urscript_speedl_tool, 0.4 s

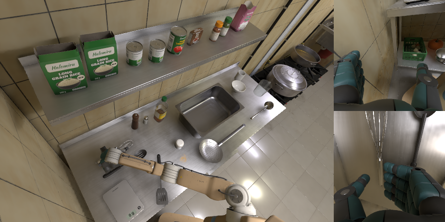R -156 1211 400, -19 96 21, 60 28 -75, 42, tips 0 -72 180, 43 -5 172, 14 -5 172, -14 -5 172, -43 -5 172. L 207 1362 -309, -72 43 54, 64 12 76, 156, tips 0 97 180, 43 -93 183, 14 -93 183, -14 -93 183, -43 -93 183. Camera 2130, 15 81 56, 98 -18 0

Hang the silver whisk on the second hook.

speedl(in_tool([0.007, -0.003, 0.017, 0.01, 0.00, 0.02]), a=5) # right
rq_move(187) # right
set_thumb([0.000, 0.000, 0.000]) # right
set_index([0.000, 0.000, 0.000]) # right
set_middle([0.000, 0.000, 0.000]) # right
set_ring([0.000, 0.000, 0.000]) # right
set_little([0.000, 0.000, 0.000]) # right
speedl(in_tool([0.000, 0.000, 0.000, 0.00, 0.00, 0.00]), a=5) # left
rq_move(0) # left
set_thumb([0.000, 0.000, 0.000]) # left
set_index([0.000, 0.000, 0.000]) # left
set_middle([0.000, 0.000, 0.000]) # left
set_ring([0.000, 0.000, 0.000]) # left
set_little([0.000, 0.000, 0.000]) # left
